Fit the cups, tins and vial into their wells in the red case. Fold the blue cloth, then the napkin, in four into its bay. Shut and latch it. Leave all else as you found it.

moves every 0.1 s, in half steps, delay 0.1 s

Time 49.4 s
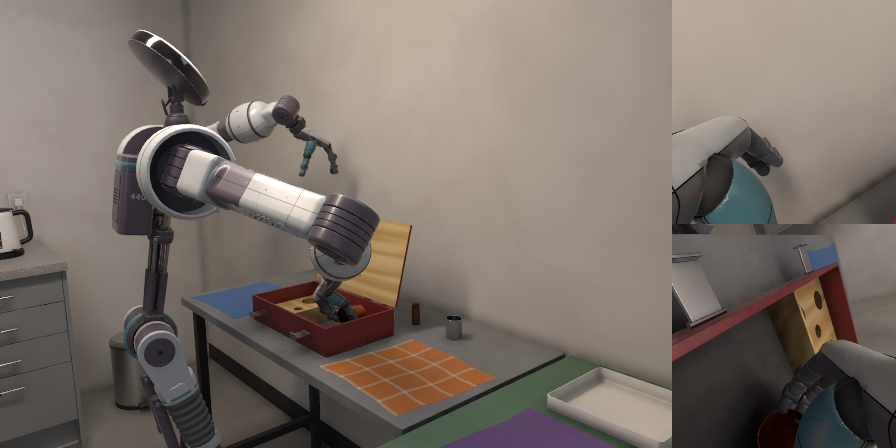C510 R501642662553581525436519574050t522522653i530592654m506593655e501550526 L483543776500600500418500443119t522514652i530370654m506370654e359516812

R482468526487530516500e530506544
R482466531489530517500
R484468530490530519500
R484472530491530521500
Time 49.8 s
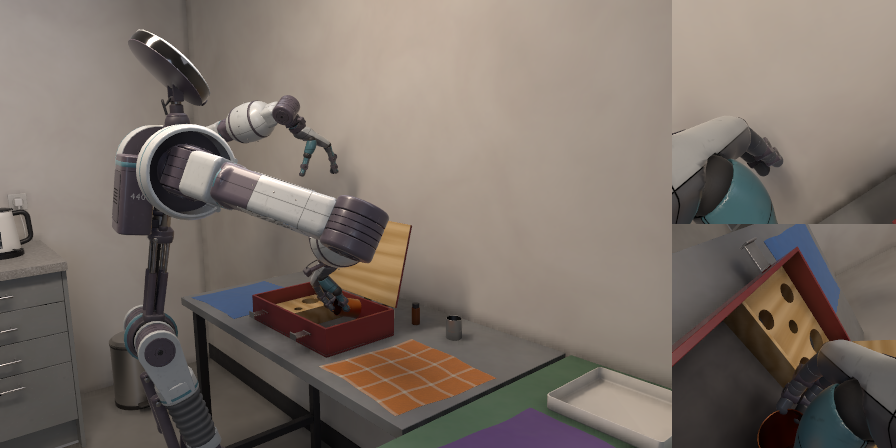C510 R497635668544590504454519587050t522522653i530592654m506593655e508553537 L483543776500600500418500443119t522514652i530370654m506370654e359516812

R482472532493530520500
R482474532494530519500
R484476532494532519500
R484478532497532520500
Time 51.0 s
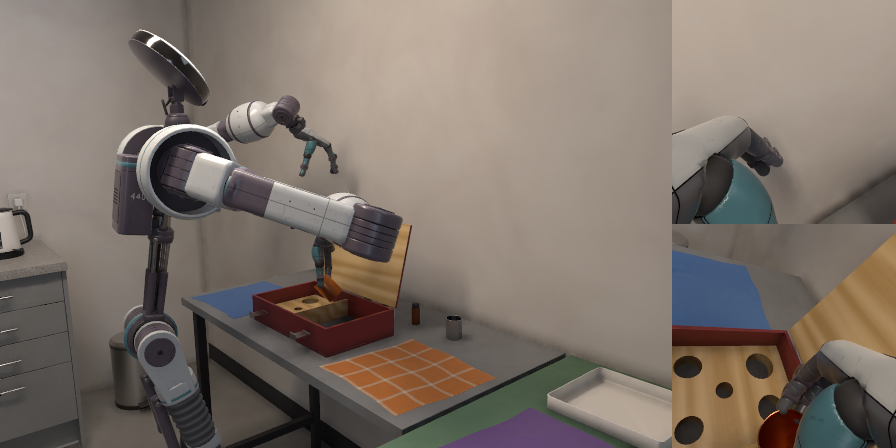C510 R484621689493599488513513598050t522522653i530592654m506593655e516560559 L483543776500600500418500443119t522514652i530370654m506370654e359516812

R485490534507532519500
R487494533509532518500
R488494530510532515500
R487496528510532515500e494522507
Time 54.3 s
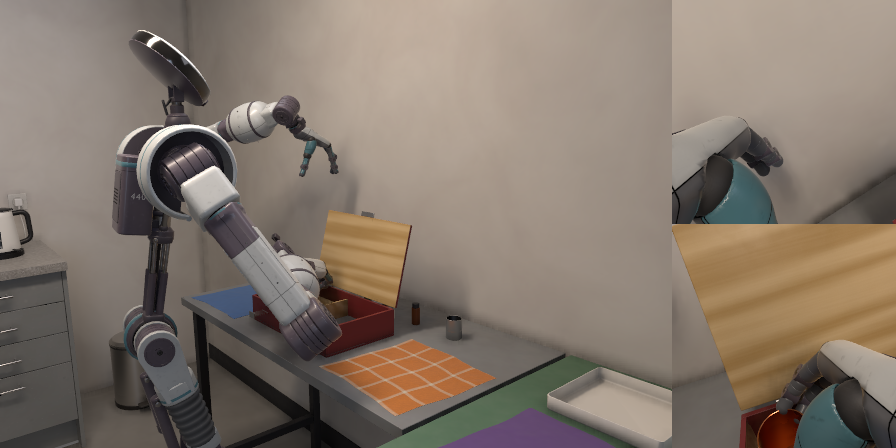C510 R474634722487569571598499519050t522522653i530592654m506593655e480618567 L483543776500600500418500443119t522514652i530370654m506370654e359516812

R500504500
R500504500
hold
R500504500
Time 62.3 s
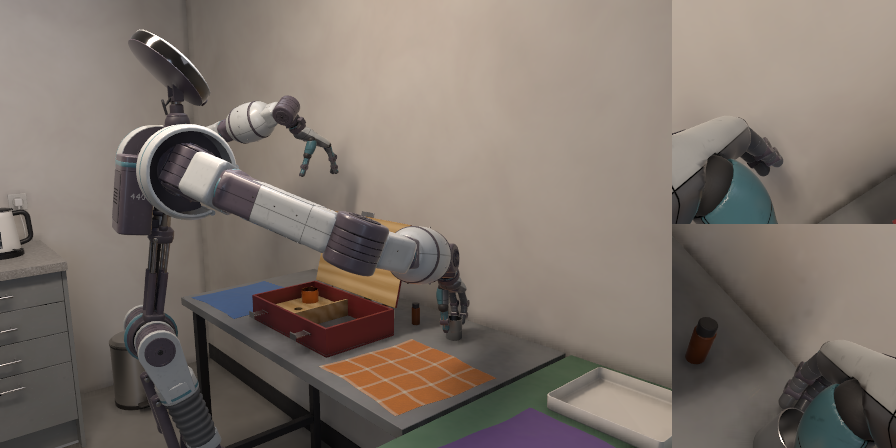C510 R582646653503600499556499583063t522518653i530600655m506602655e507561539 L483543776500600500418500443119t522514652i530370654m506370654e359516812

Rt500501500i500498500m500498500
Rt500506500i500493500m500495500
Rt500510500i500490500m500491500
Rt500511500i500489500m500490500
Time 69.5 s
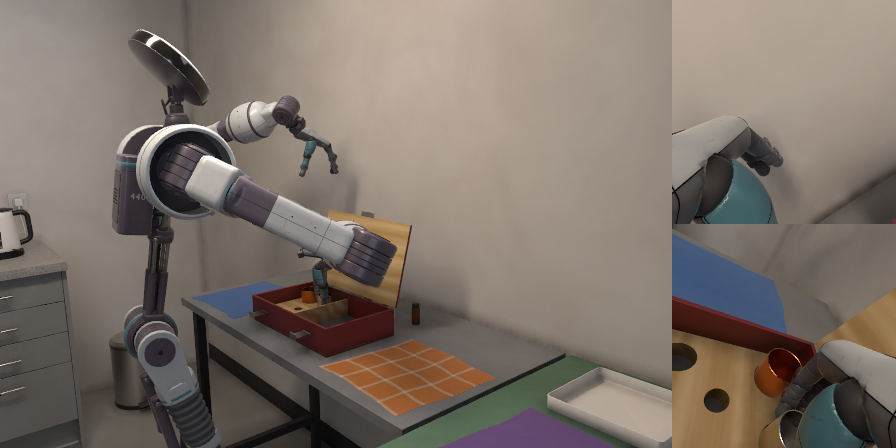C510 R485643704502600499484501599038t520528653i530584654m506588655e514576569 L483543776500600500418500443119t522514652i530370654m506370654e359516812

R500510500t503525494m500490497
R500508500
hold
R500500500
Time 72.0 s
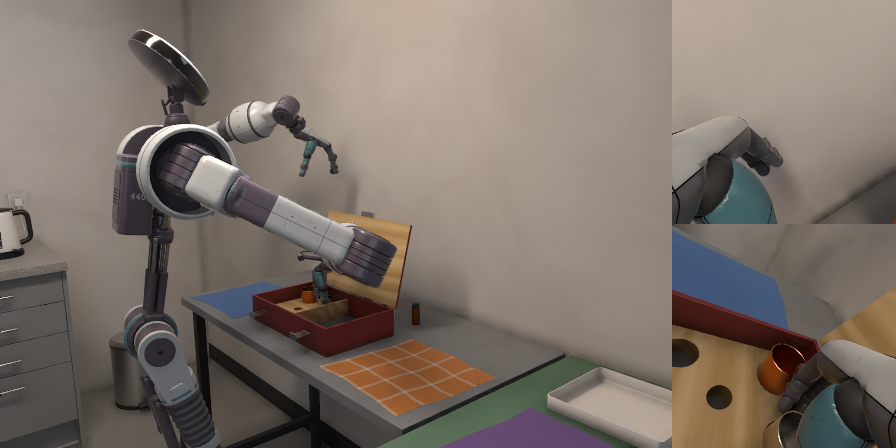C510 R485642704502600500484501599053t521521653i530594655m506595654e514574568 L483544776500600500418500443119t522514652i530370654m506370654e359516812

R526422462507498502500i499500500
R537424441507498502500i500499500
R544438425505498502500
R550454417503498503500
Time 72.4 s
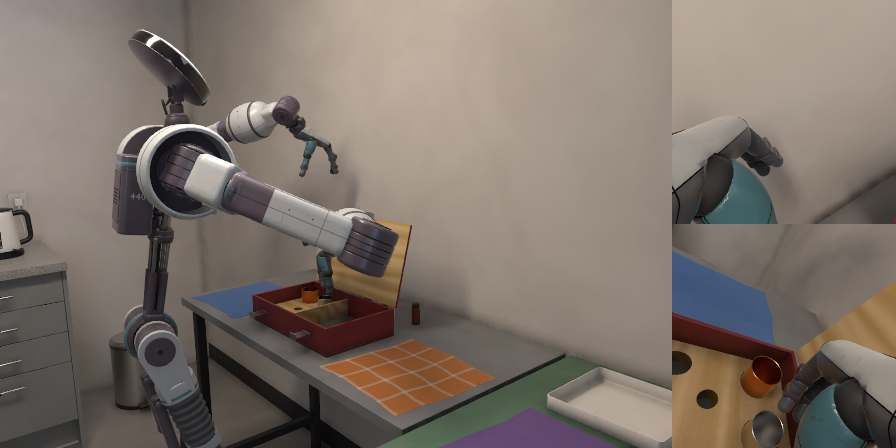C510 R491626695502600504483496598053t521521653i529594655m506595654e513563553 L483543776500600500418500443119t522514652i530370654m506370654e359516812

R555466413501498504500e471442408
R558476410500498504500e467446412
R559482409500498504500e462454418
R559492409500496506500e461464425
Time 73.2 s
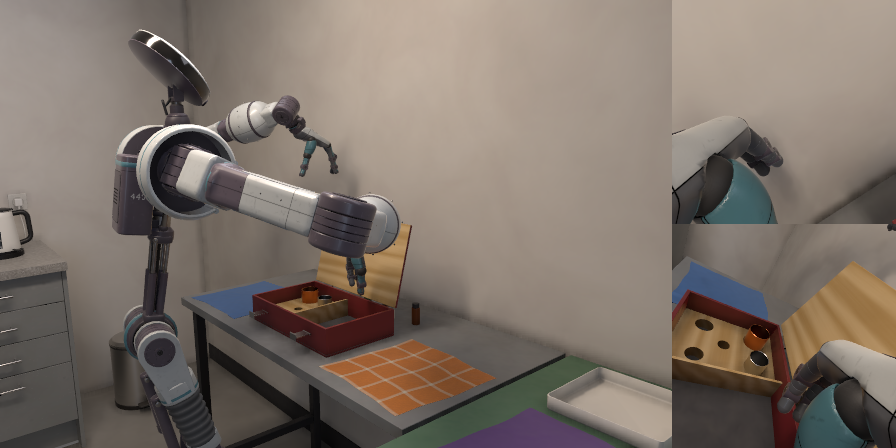C510 R514618659498600507480493598053t521521653i529594655m506595654e499547523 L483543776500600500418500443119t522514652i530370654m506370654e359516812

R579508427497496503500
R588510439497496503500
R594514454497496503500
R600518475494496502500
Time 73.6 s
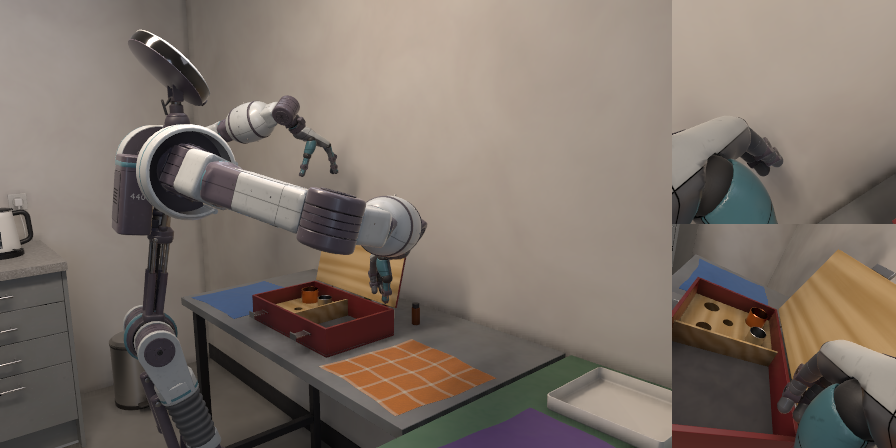C510 R531619643495600506477493597053t521521653i529594655m506594654e495545518 L483543776500600500418500443119t522514652i530370654m506370654e359516812

R603520500494496500500
R601518528496494500500e551524573
R591518553495492498500e559524589
R575514574494488496500e560526601
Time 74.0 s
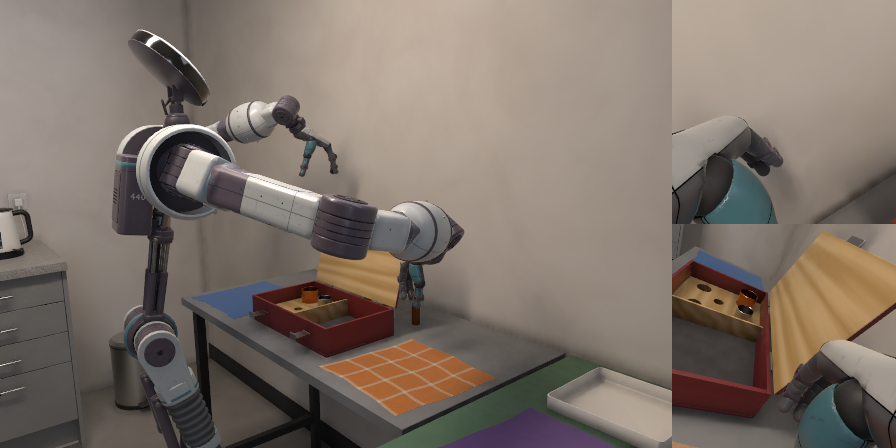C510 R555623643493600503473495596053t521521653i529594655m506594654e506551533 L483543776500600500418500443119t522514652i530370654m506370654e359515812

R558514589496484495500e556526607
R537504602497480493500e549518607
R508502606497474493500e544514603
R482502605499470492500e533512592
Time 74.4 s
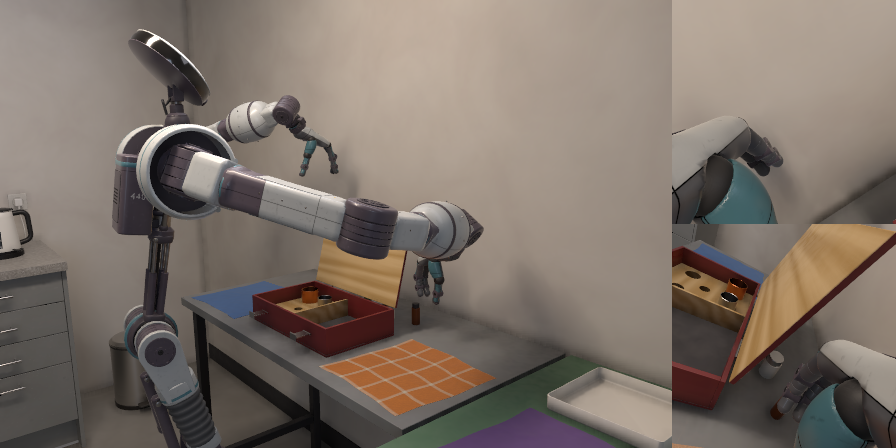C510 R566626659495600501462497593053t521521653i529594655m506594654e514555550 L483543776500600500418500443119t522514652i530370654m506370654e359515812

R460508599501468491500e523514577
R459516578503474492500e513514557
R468534546502484495500
R484528519
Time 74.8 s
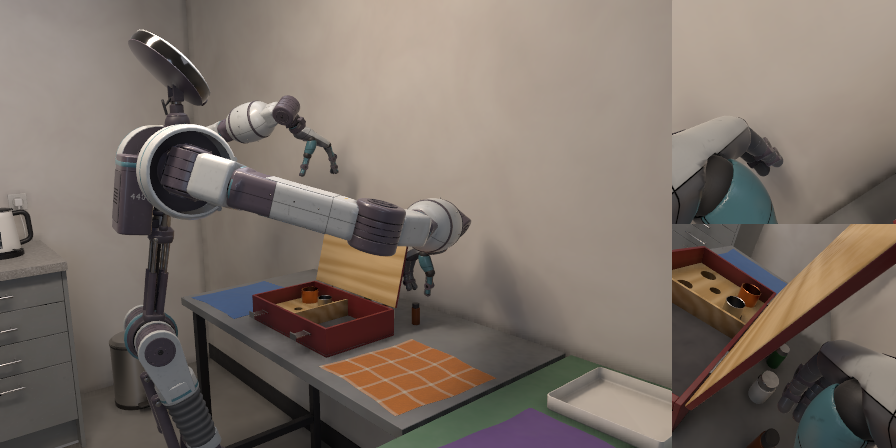C510 R560628680500600501443499582053t521521653i529594655m506594654e520558567 L483544777500600500418500443119t522514652i530370654m506370654e359516812

R493514505
R498502501
hold
hold
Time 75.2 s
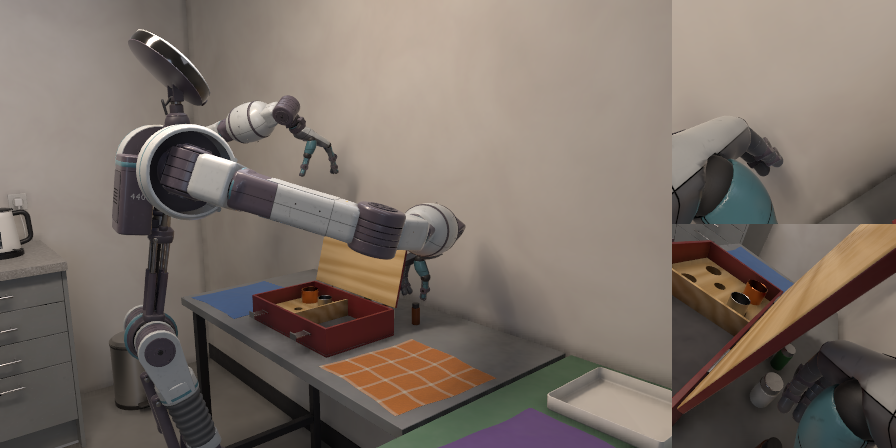C510 R558631682501600501441499581053t521521653i529594655m506594654e520560569 L483543776500600500418500443119t522514652i530370654m506370654e359516812

hold
R503518501
R504534500502498499500t500501500i500499500m500499500
R503544501t500504500i500498500
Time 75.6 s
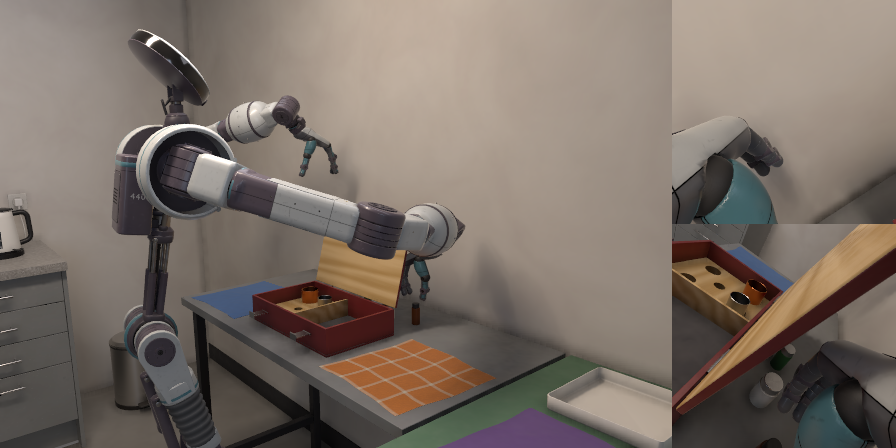C510 R558632682501600502441499581053t521521653i529594655m506594654e520560570 L483543776500600500418500443119t522514652i530370654m506370654e359515812

R504540500t500501500m500499500
R503536501500500500500t500503500i500498500m500499500
R500530500t501509499i500493499m500496499
R500516500t500501500i500499500m500499500
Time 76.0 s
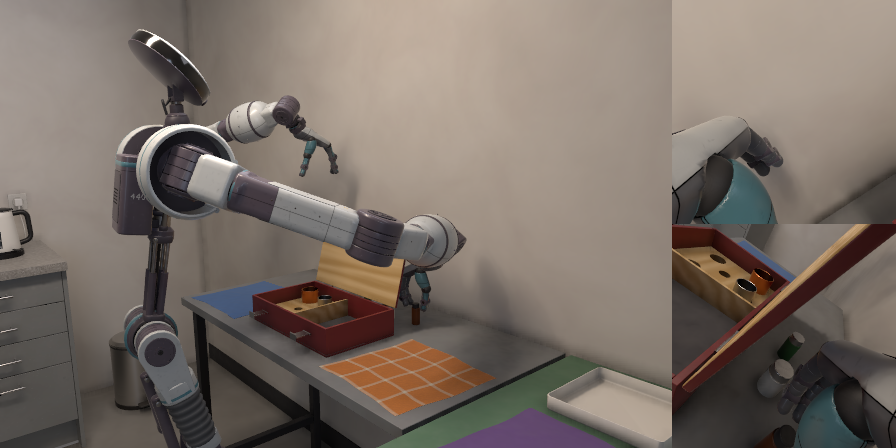C510 R559642683501600502440499580048t521524653i529591655m506593654e519566572 L483543776500600500418500443119t522514652i530370654m506370654e359516812

R500506500i500501500
hold
Rt500501500i500498500m500499500
Rt500504500i500496500m500495500
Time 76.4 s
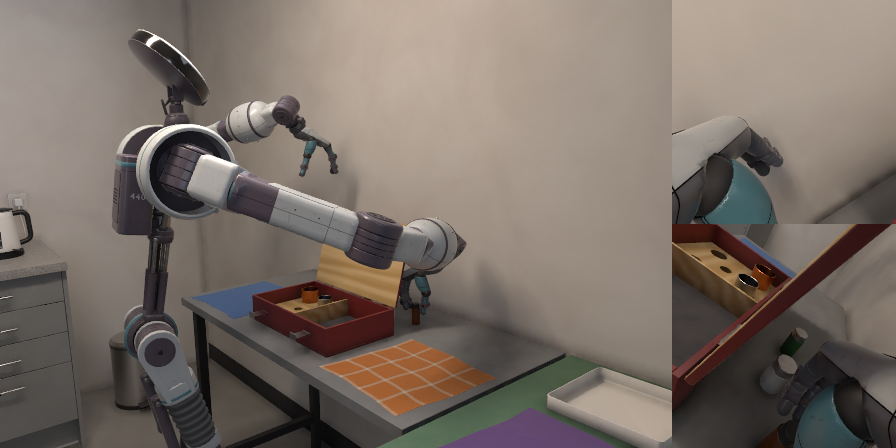C510 R559644683501600502440499580046t522525653i529591654m506592654e518566572 L483543776500600500418500443119t522514652i530370654m506370654e359516812

Ri500496500
Rt500504500i500496500m500495500
Rt500504500i500496500m500495500
Ri500496500m500495500
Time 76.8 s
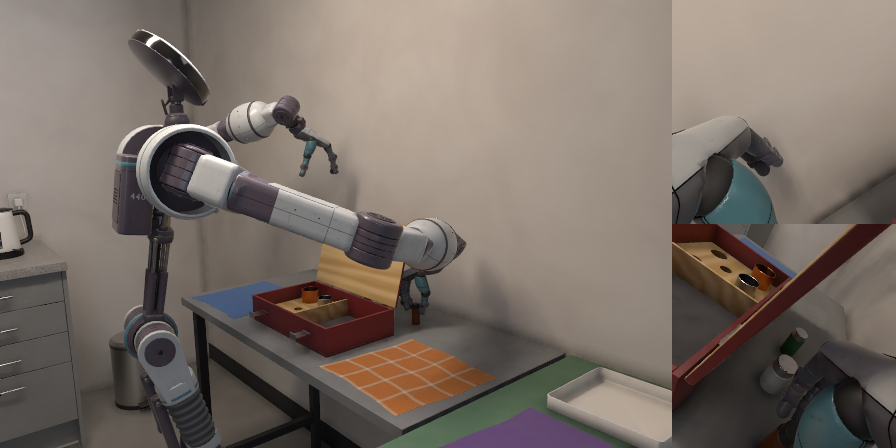C510 R559644683501600502440499580036t522530653i529586654m506586654e518566572 L483543776500600500418500443119t522514652i530370654m506370654e359516812

Rt500504500i501496500m500495500
Rt500504500i501496500m500495500
Ri500496500m500495500
Rt499504500i500496500m500495500
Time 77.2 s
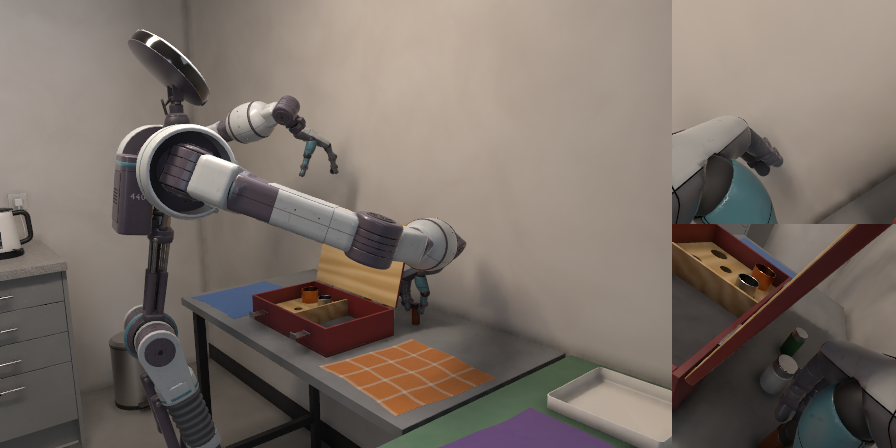C510 R559644683501600502440499580027t522534653i530581654m506581654e518566572 L483543776500600500418500443119t522514652i530370654m506370654e359516812

Rt499504500i500495500m500495500
Rt500504500i500495500m500499500
Rt500499500i500495500m500501500
Rt500505499i500498499m500497499
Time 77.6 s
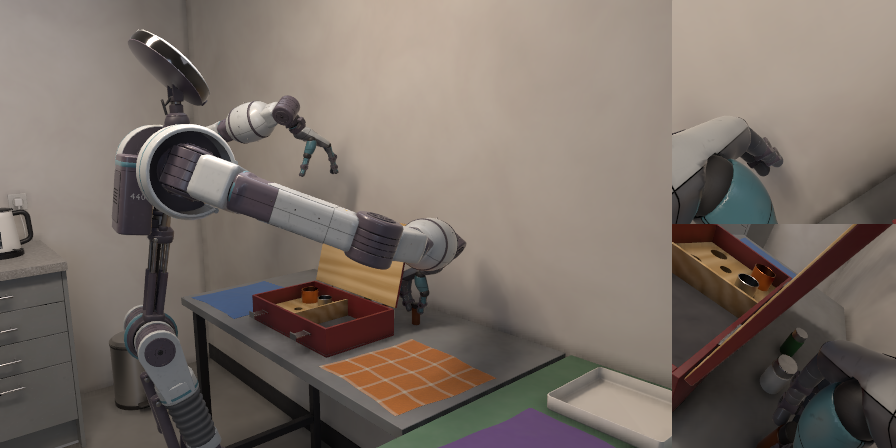C510 R559644683501600502440499580020t521536654i530576655m506577655e518566572 L483543776500600500418500443119t522514652i530370654m506370654e359516812

Rt501514496i500493497m500494498
Rt501517496i499493497
Rt501518495i499491497m501494498
Rt501518495i499490497
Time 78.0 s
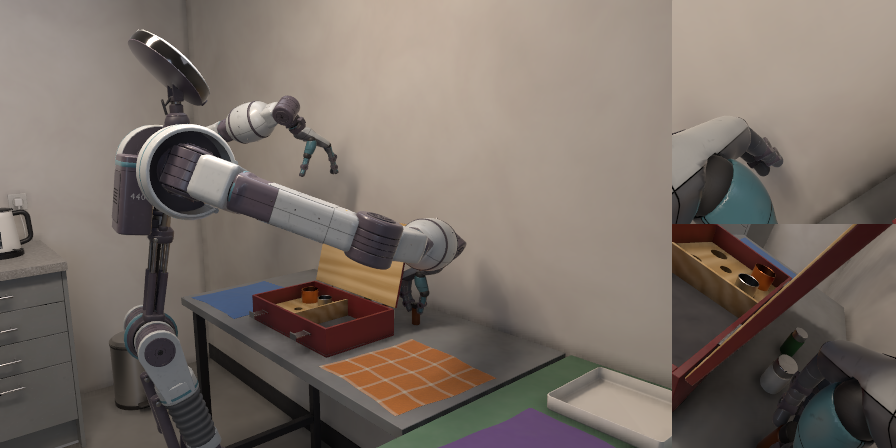C510 R559644683501600502440499580018t522538653i530575654m505576655e518566572 L483543776500600500418500443119t522514652i530370654m506370654e359516812

hold
Rt501517495m500493497
hold
R502496499
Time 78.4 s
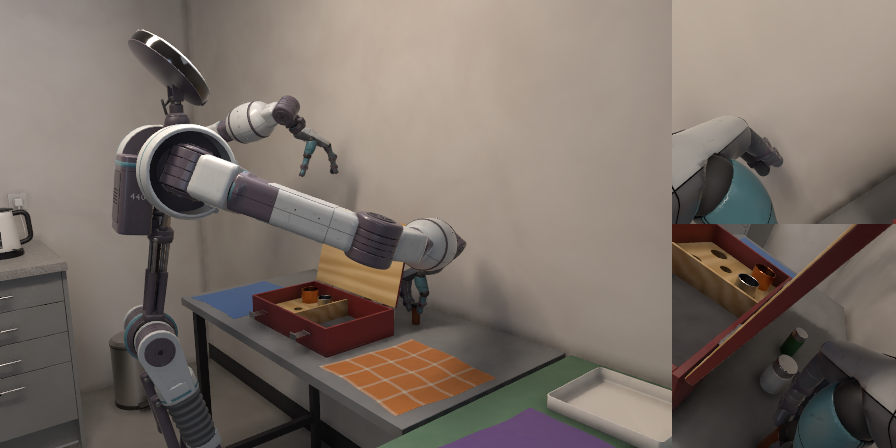C510 R559644683501600502440499580017t522538653i530575654m505577655e518566572 L483543776500600500418500443119t522514652i530370654m506370654e359516812

R507478491500496500500e505484496
R516460479500494500500e507474489
R529452453500494500500t501518494i500489496m501493497e504472477
R537458428500494500500t501517495e497476465
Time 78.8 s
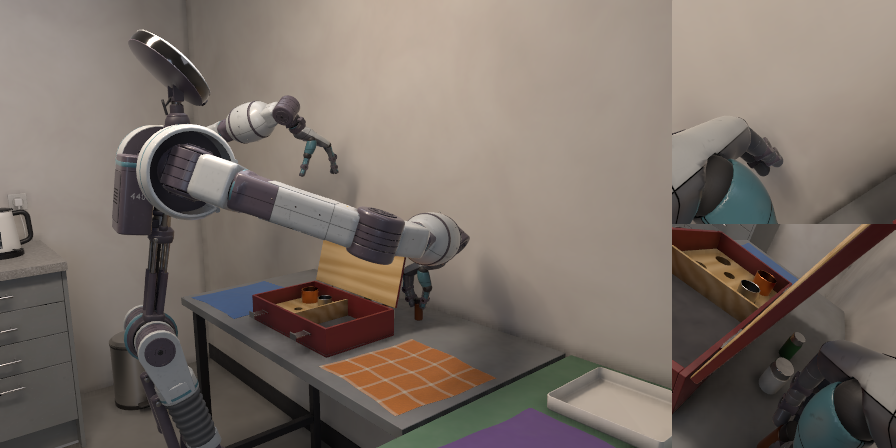C510 R562637677501600502437499578017t522539653i530575654m505576655e519562569 L483543777500600500418500443119t522514652i530370654m506370654e359516812

R535462412500494500500t501518494e493476453
R524466405499494503500t501520494i499487496m501492497e489476444
R500468406499492503500t501518494i499489496e484478435
R478466410500488500500t501520494i499488496e479478427
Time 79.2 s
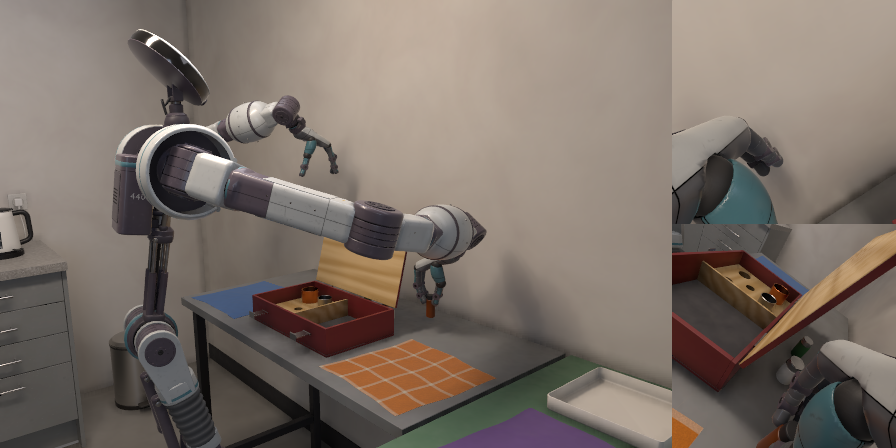C510 R567629658501600503433499575017t522539653i530575654m506576655e517557557 L483544776500600500418500443119t522514652i530370654m506370654e359516812

R456460423500486500500t501523492i500486495m500491496e473474423
R433464436498486501500t501524492i500485495m500490496e472474425
R417466457498486501500e471478434
R408468477499486503500m501490496e473482446
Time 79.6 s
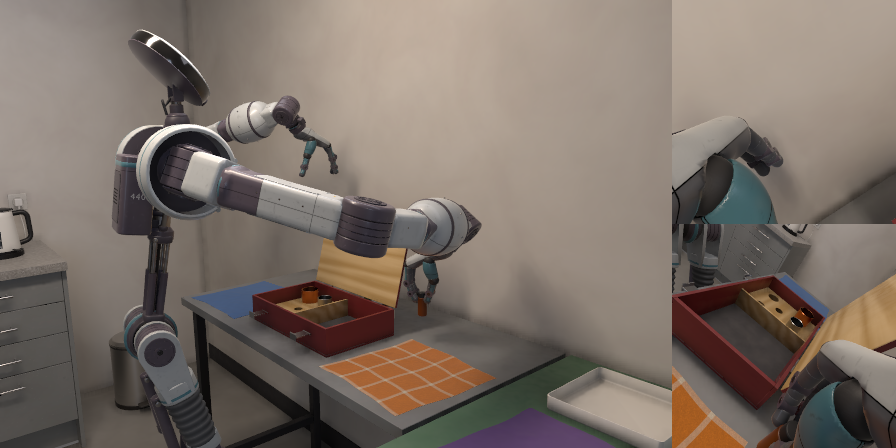C510 R556622644502600503427500568016t522539653i531574654m505576654e512553544 L483544776500600500418500443119t522514652i530370654m506370654e359516812

R401476499499488503500e479486461
R398486513499490503500e486492473
R402488529501490502500e493498488
R404492539501492504500e500504500
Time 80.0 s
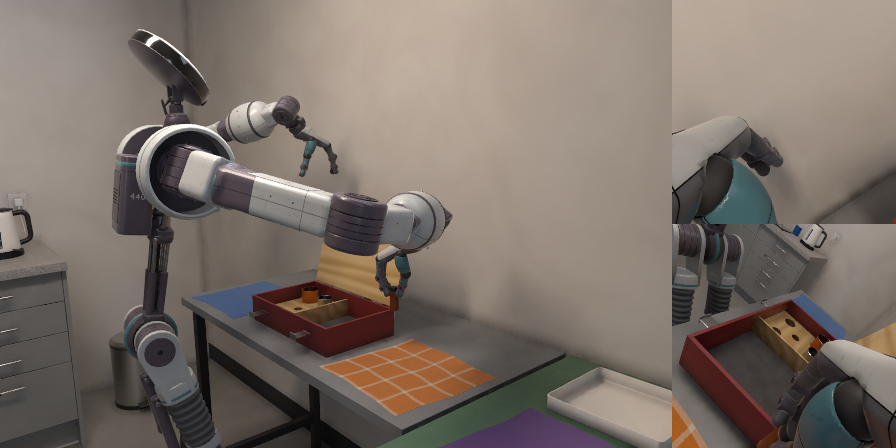C510 R535618644502600502421500562016t522539653i531574654m505576654e507549534 L483543776500600500418500443119t522514652i530370654m506370654e359516812

R405498549501494504500e507508512
R409502554501494502500
R413502559501494502500
R415504562501496502500
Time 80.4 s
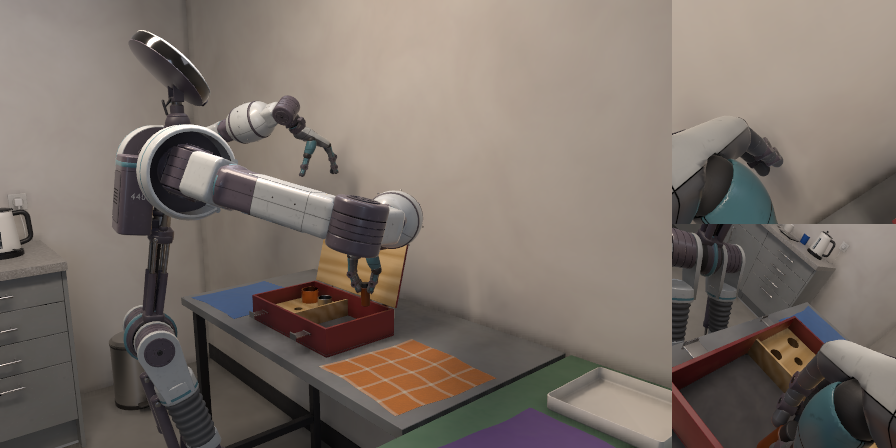C510 R513617657501600502418499557016t522539653i531574654m505576654e509552537 L483543776500600500418500443119t522514652i530370654m506370654e359516812

R417506564501496502500t501521493i499488495m501491496
R420508565t501523492i499487495m501490496e520518548
R420510565500498500500t502524492e521516554
R421512567e520522559
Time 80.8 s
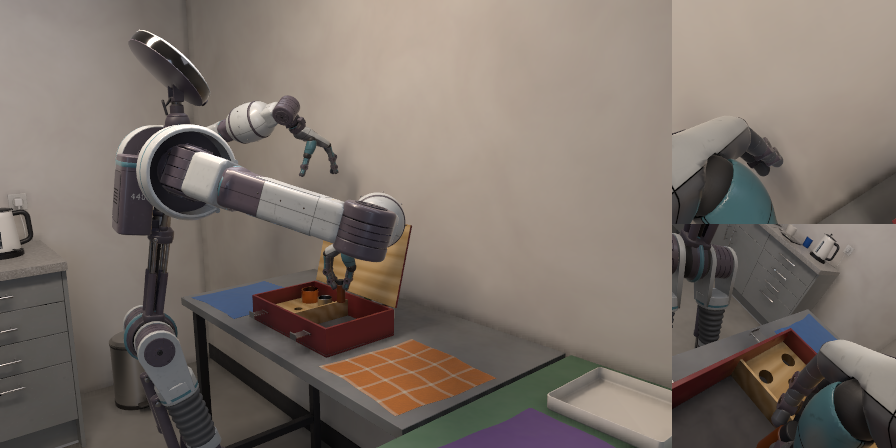C510 R495619671501600502417500556016t522539653i531574654m505576654e513556548 L483543776500600500418500443119t522514652i530370654m506370654e359515812

R423516568503498501500e520528563
R424518570e519530568
R426518571
R428520568
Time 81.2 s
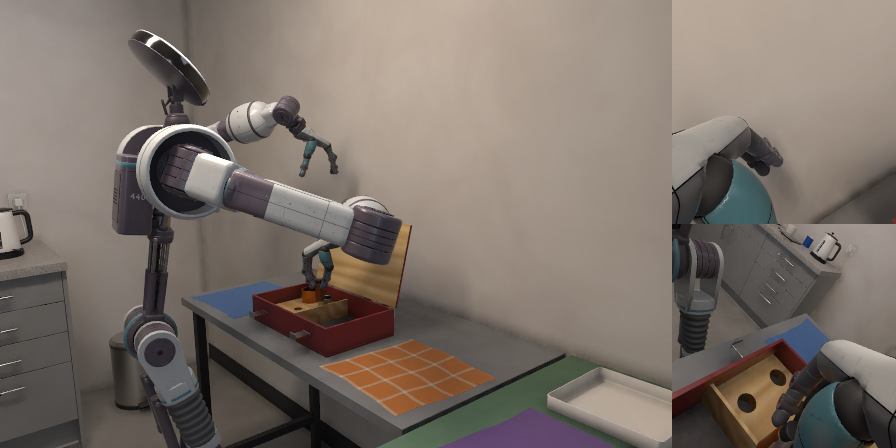C510 R481623684500600502416499555016t522539653i531574654m505576654e516561559 L483543776500600500418500443119t522514652i530370654m506370654e359516812

R429528568
R435530565
R451532551502502499500e503526559
R470530533
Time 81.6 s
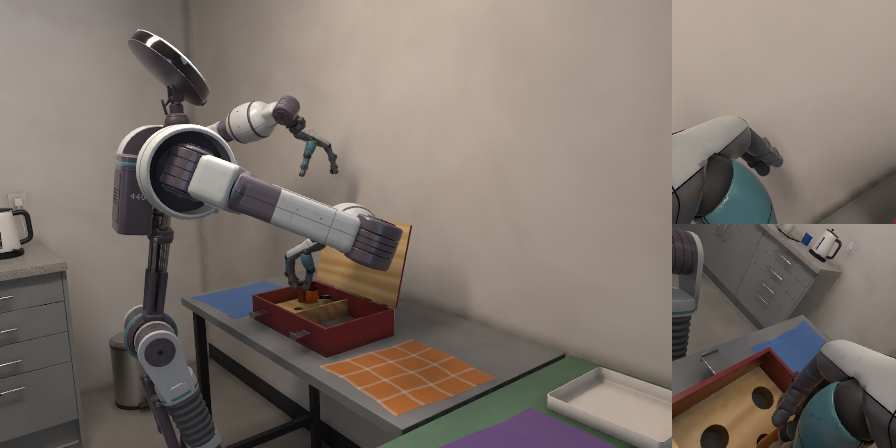C510 R465630699500600502417499555016t522539653i531574654m505576654e519570580 L483543777500600500418500443119t522514652i530370654m506370654e359516812

R486518514
hold
Rt501521493i499488496
Rt501516495i499491497m501492497
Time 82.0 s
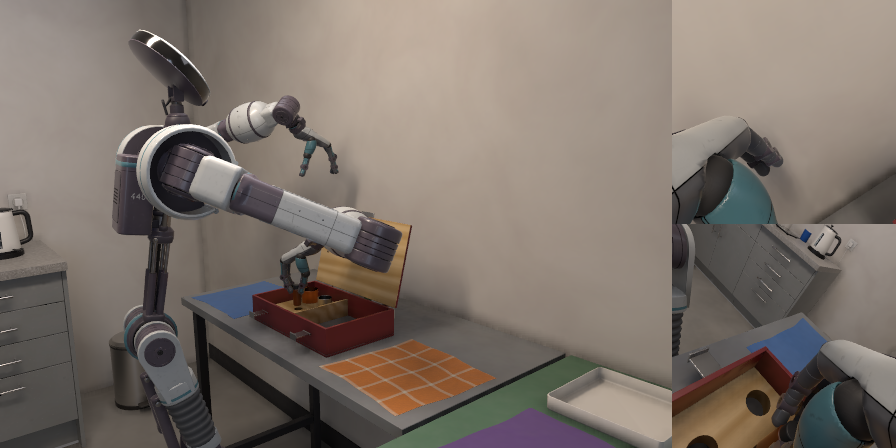C510 R463632701500600502417499556016t522539653i531574654m505576654e519571582 L483543776500600500418500443119t522514652i530370654m506370654e359516812

R501502502
R503504501
R503506501
R502506499
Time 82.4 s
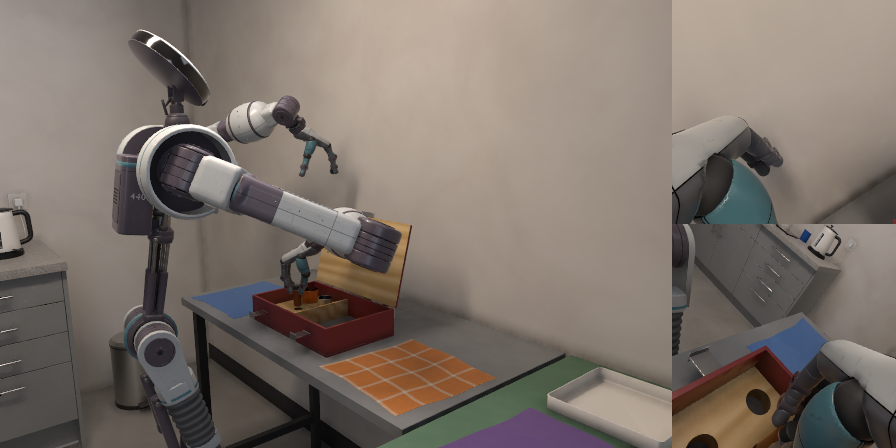C510 R464632701500600503417499556016t522539653i531574654m506576655e518571582 L483544777500600500418500443119t522514652i530370654m506370654e359516812

R502506499
R502506499
R502508499
R500506500
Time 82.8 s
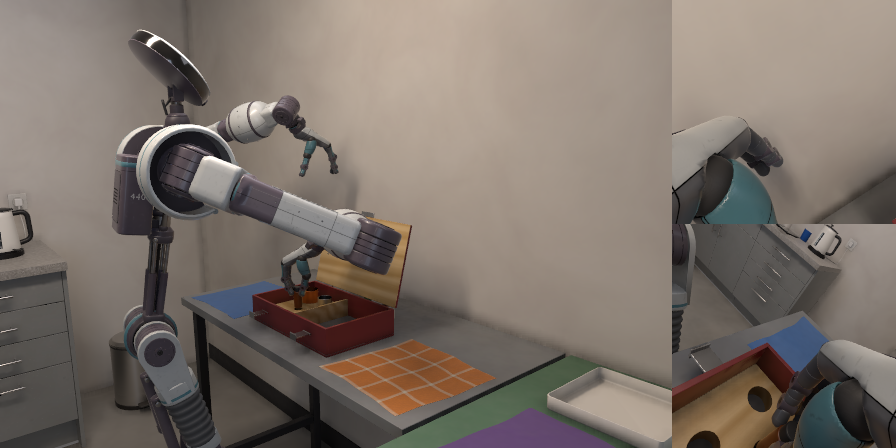C510 R464634701500600503417499556016t522539653i531574654m506576655e518572581 L483543776500600500418500443119t522514652i530370654m506370654e359516812

R500504500
R500502500
R500504500
R500504500
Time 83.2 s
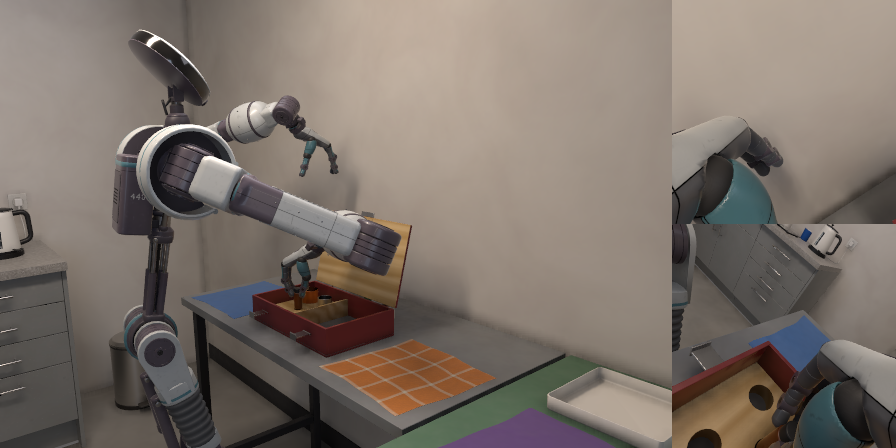C510 R464635701500600503417499556016t522539653i531574654m506576655e518572581 L483543776500600500418500443119t522514652i530370654m506370654e359516812

R500504500
R500504500
R500504500
R500504500
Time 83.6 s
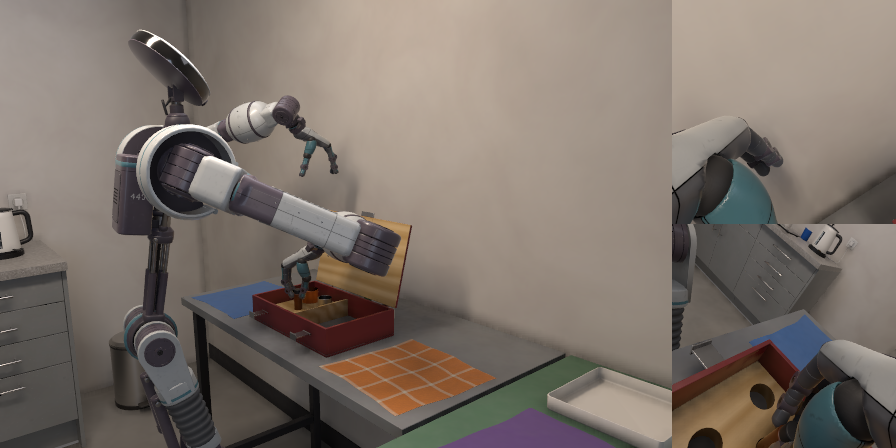C510 R464636701500600503417499556016t522539653i531574654m506576655e518573581 L483543776500600500418500443119t522514652i530370654m506370654e359516812

hold
R500504500
R500504500
R500506500
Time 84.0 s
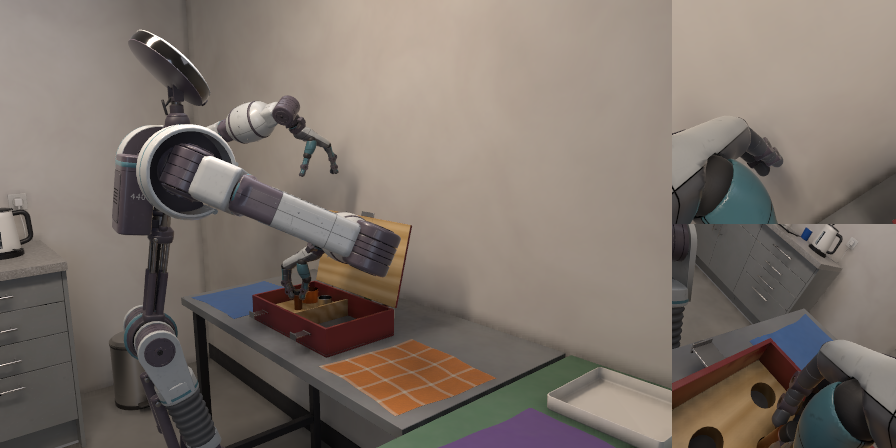C510 R464637701500600503417499556016t522539653i531574654m506576655e518573581 L483543776500600500418500443119t522514652i530370654m506370654e359516812

R500508500
R500510500
R500510500
R500510500
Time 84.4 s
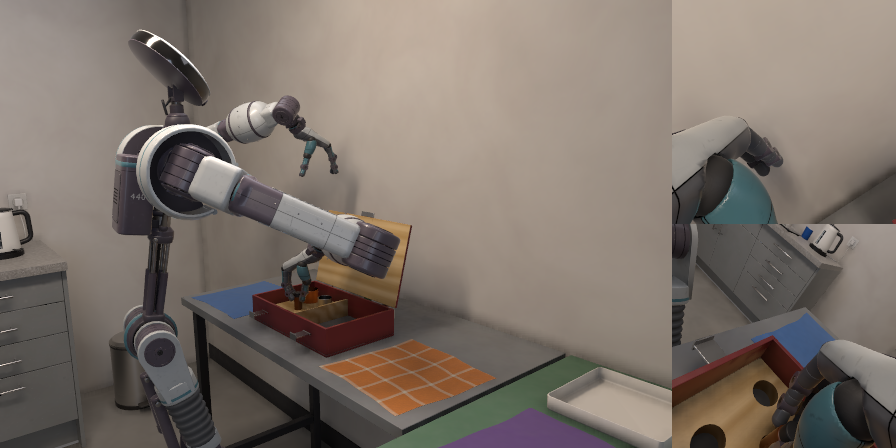C510 R464639701500600503417499555016t522539653i531574654m506576655e517574581 L483543776500600500418500443119t522514652i530370654m506370654e359516812

R500510500
R500510500
R500510500
R500510500
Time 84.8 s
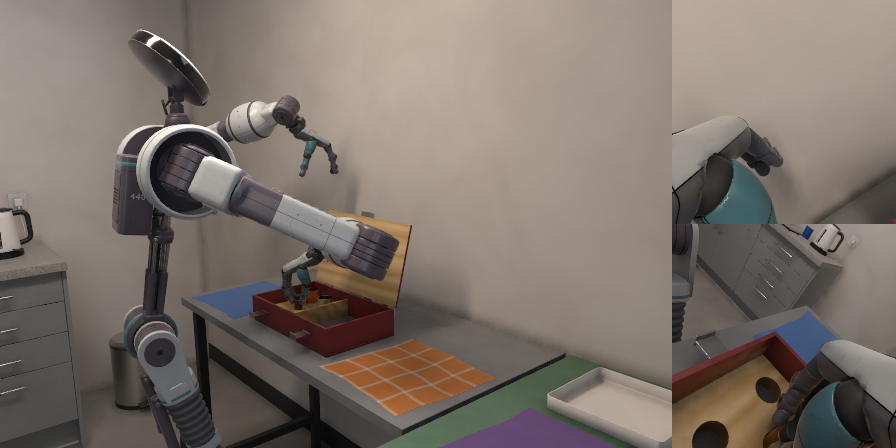C510 R464641701500600503417499556016t522539653i531574654m506576655e517576581 L483543776500600500418500443119t522514652i530370654m506370654e359516812

R500510500
hold
R500500500t501519494i499490496m501491496
Rt501520494i499489496m501490496
hold
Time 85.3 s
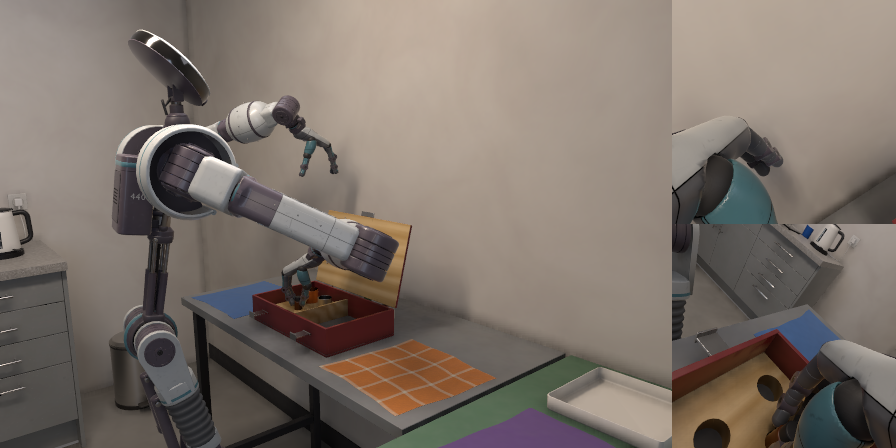C510 R464642701500600503417499556016t522539653i531574654m506576654e516576581 L483544776500600500418500443119t522514652i530370654m506370654e359516812

hold
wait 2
Rt501517495i499491497m500492497
Rt500507498i499496499m500497499
Rt500499500i500501500m501500500
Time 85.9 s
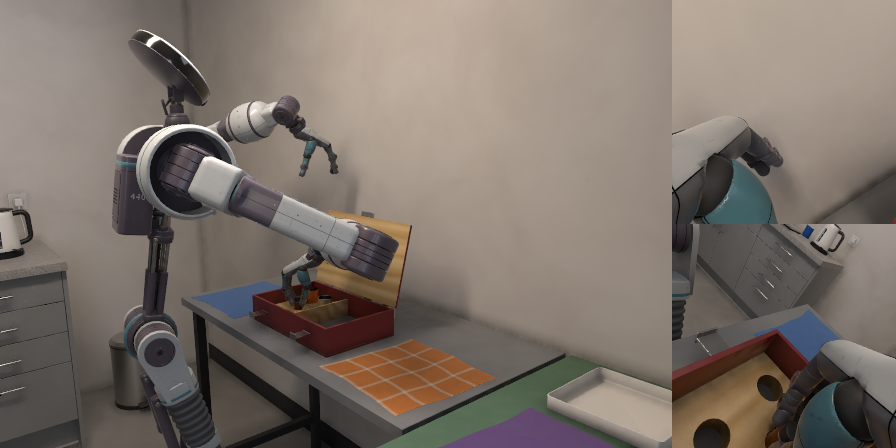C510 R464642701500600503417499556017t522538653i530574654m505576655e516576581 L483543776500600500418500443119t522514652i530370654m506370654e359516812

Rm501501500
Ri500501500m500501500
Rt500499500i500501500m500501500
Rt500498500i500502500m500502500
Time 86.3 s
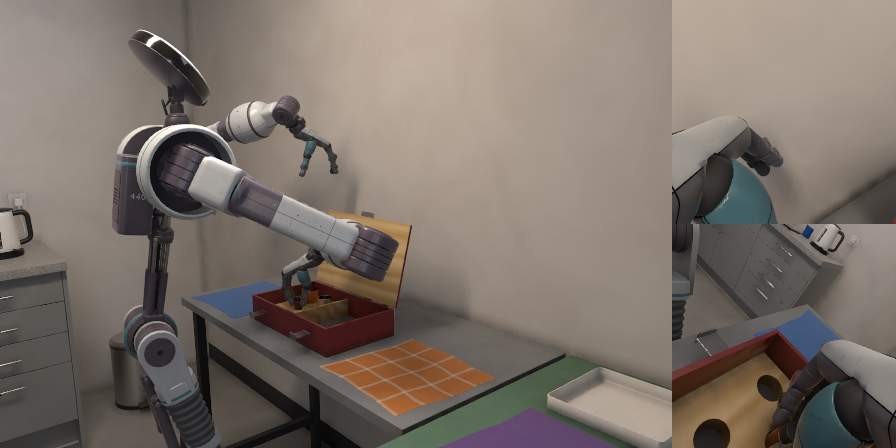C510 R464642701500600503417499556020t522537653i530576654m506578655e516576581 L483543776500600500418500443119t522514652i530370654m506370654e359516812

Rt500495500i500507500m500506500
Rt500495500i500508500m500506499
Rt500498500
R500498500i499502500m500501500
